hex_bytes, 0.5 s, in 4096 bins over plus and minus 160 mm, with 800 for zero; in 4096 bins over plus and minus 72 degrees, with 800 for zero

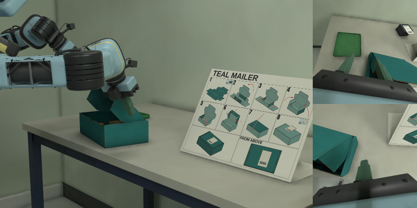R -85 320 1591, 34 88 32, 82 -11 -56, 0. L -281 202 1908, 64 69 34, 47 -1 -88, 60. Base. Camera 1235, 0 18 98, 100 1 0

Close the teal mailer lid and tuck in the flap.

A599EC95F92265652EFF8B5DC4C7017FF82380C5CD800800800
